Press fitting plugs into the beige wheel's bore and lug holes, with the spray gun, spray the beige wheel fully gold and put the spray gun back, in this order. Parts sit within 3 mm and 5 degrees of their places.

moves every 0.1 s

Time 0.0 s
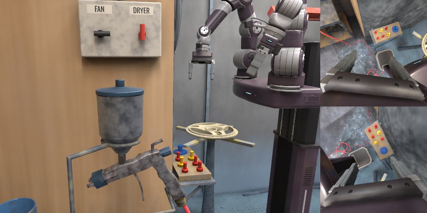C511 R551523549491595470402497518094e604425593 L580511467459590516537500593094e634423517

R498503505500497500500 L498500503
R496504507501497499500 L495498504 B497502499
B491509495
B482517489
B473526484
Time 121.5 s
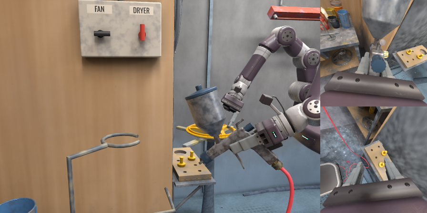C511 R569570517449573455414453522060e642475551 L550560417415548522528506596027e636479438

L464487461502486513500
L465486461502486513500
L465486461502486512500
L465486462502486512500
L465486462502486513500
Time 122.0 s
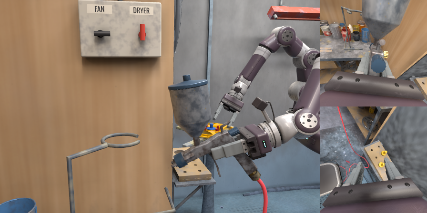C511 R569569517449573455414453522060e642475551 L530554395404528501502504600027e627488431

L465485462501486513500
L465486465501488512500
L464488472501491510500
L467491481500494507500
L475492491
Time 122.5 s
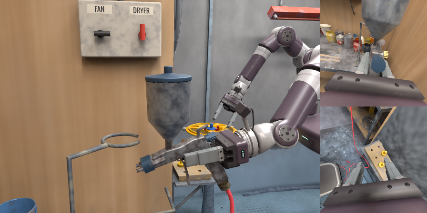C511 R569570516449573455414453522060e642475551 L511551379402515485485500599027e616499425

L484493499
L494494503500499502500
hold
L500496504499500502500
hold
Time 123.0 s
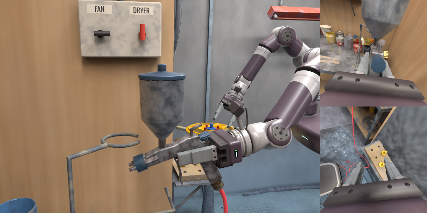C511 R569569517449573455414453522060e642475551 L509550379402514484484500599027e613501425

hold
hold
hold
hold
Re506503490 L492496502499500501500
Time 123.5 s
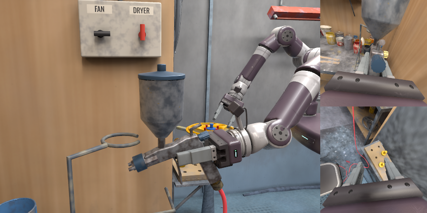C511 R569569517449573455414453522060e642475551 L508550379402514484484500599027e613502425

L483496500498500501500
L473497498497500502500
L468497497497500503500
L466499497
L470499497
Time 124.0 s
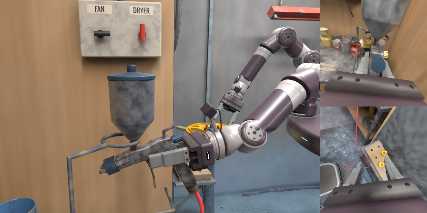C511 R569570516449573455414453522060e643476551 L492550376402514485485502599027e605512423

L480505500
L491511503
L499513504
L502511504
L503509505
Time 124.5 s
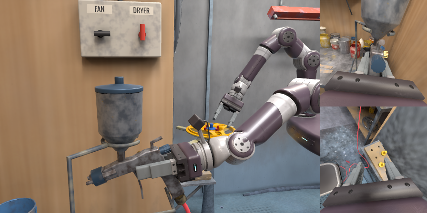C511 R569569517449573455414453522060e643476551 L487557375402513485485502599027e600522422

L503507505
L502503505
hold
hold
L501504505499500500515
